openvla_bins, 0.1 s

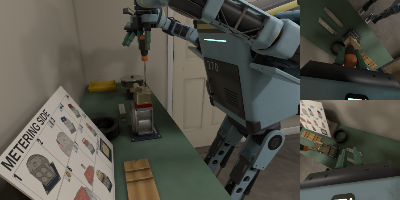R -121 -288 973, -44 88 -16, -70 -23 68, 20. L -24 -220 789, 2 94 35, 69 25 -68, 29. Base. Camera 1276, -3 -94 -35

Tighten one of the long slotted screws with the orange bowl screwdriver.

128 128 128 128 128 128 45 128 128 128 129 133 130 26 128 128 128
